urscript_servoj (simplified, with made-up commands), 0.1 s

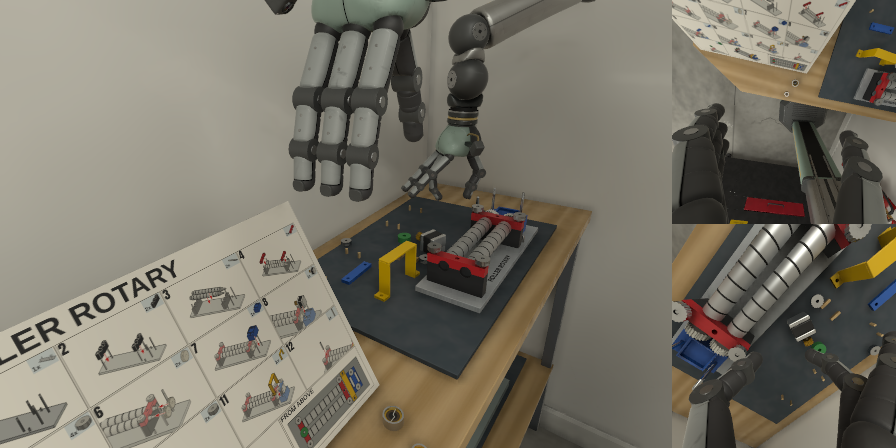R joints 80 53 -102 104 -67 -10 96, 486 -275 147, 4 6 -100, 74 67 7, 49, tips 0 -34 145, 23 103 129, 0 32 146, -23 101 131. L joints 135 53 -124 133 -75 21 -106, 402 257 389, 0 -1 -100, 0 -100 1, 126, tips 0 76 145, 23 -74 147, 0 -74 147, -23 -74 147. Torso joints 934. Base. Camera 258 549 473, 50 -76 -43, -85 -52 -6
right: servoj([1.3913, 0.9300, -1.7870, 1.8124, -1.1683, -0.1800, 1.6819])
right: rq_move(156)
right: set_thumb([0.000, -0.034, 0.145])
right: set_index([0.023, 0.103, 0.129])
right: set_middle([0.000, 0.032, 0.146])
right: set_ring([-0.023, 0.101, 0.131])
left: servoj([2.3637, 0.9315, -2.1678, 2.3191, -1.3070, 0.3695, -1.8439])
left: rq_move(0)
left: set_thumb([0.000, 0.076, 0.145])
left: set_index([0.023, -0.074, 0.147])
left: set_middle([0.000, -0.074, 0.147])
left: set_ring([-0.023, -0.074, 0.147])
set_torso([0.934])
set_base([0.000, 0.000, 0.0000])

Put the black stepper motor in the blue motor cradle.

right: servoj([1.3413, 0.9075, -1.7460, 1.7634, -1.1383, -0.1771, 1.9541])
right: set_middle([0.000, 0.032, 0.147])
right: set_ring([-0.023, 0.103, 0.129])
left: servoj([2.3625, 0.9313, -2.1685, 2.3188, -1.3063, 0.3684, -1.8440])
set_base([0.000, 0.000, -0.0004])
